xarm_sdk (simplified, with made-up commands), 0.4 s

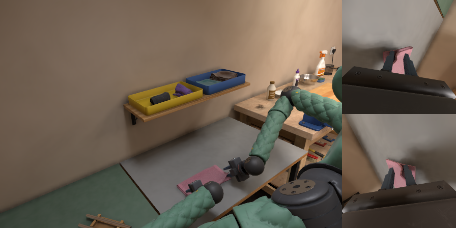R 585 -77 35, 75 -2 -66, -66 2 -75, 26. L 588 183 33, 75 -3 -66, 66 -2 75, 26. Camera -49 678 856, 75 -50 -43, -57 -82 -6
right.set_servo_cartesian([585.1, -76.9, 34.8, -131.6, 0.2, -91.6])
right.set_gripper_position(203)
left.set_servo_cartesian([588.2, 183.1, 32.8, 131.5, 0.1, 88.1])
left.set_gripper_position(204)

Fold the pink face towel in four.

right.set_servo_cartesian([586.0, -100.1, 41.0, -136.4, 0.1, -91.7])
right.set_gripper_position(234)
left.set_servo_cartesian([589.5, 204.1, 39.9, 136.1, 0.3, 88.2])
left.set_gripper_position(235)
